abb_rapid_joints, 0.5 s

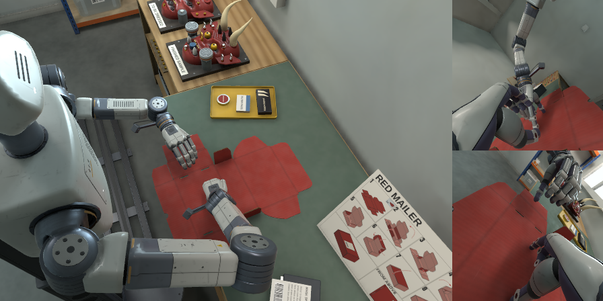R joints 76 20 -130 95 35 -13 28, 417 13 14, 12 0 -99, 5 100 1, 67, tips 14 -9 124, 14 101 125, 6 44 73, -10 40 64, -22 39 58. L joints -12 35 -11 96 118 -66 -100, 357 147 93, 12 -70 -71, -12 70 -71, 45, tips 15 -17 125, 21 -77 126, 4 -77 126, -12 -78 122, -27 -79 109. Torso joints 869. Camera 254 -497 1181, 20 50 -84, 93 -37 0
T_ROB_R: MoveAbsJ [75.6,19.8,-129.9,95.0,35.0,-12.9,28.5], vmax, fine, tool0;
T_ROB_R: g_MoveTo 66.6;
T_ROB_R: Set_thumb [13.9,-9.2,123.9];
T_ROB_R: Set_index [14.0,101.1,124.7];
T_ROB_R: Set_middle [6.2,43.6,72.6];
T_ROB_R: Set_ring [-9.7,40.4,64.3];
T_ROB_R: Set_little [-21.6,39.5,58.4];
T_ROB_L: MoveAbsJ [-11.6,34.8,-10.8,96.3,118.1,-66.4,-99.9], vmax, fine, tool0;
T_ROB_L: g_MoveTo 44.6;
T_ROB_L: Set_thumb [15.2,-17.1,124.8];
T_ROB_L: Set_index [21.0,-76.7,125.5];
T_ROB_L: Set_middle [4.3,-76.8,125.7];
T_ROB_L: Set_ring [-12.4,-77.7,121.7];
T_ROB_L: Set_little [-27.4,-79.4,109.4];
Set_torso [869.5];

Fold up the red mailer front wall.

T_ROB_R: MoveAbsJ [74.9,19.5,-130.2,93.9,35.0,-12.4,28.3], vmax, fine, tool0;
T_ROB_R: g_MoveTo 64.2;
T_ROB_R: Set_thumb [14.9,-6.5,124.9];
T_ROB_R: Set_index [15.0,100.9,124.9];
T_ROB_R: Set_middle [6.2,43.6,72.7];
T_ROB_R: Set_ring [-9.8,40.4,64.4];
T_ROB_R: Set_little [-21.3,39.5,58.5];
T_ROB_L: MoveAbsJ [-31.8,26.9,-4.8,97.7,126.9,-71.9,-120.2], vmax, fine, tool0;
T_ROB_L: Set_thumb [15.2,-17.8,124.4];
T_ROB_L: Set_index [20.9,-77.2,125.7];
T_ROB_L: Set_middle [4.3,-76.1,124.9];
T_ROB_L: Set_ring [-12.4,-77.5,121.6];
T_ROB_L: Set_little [-27.4,-79.8,109.4];
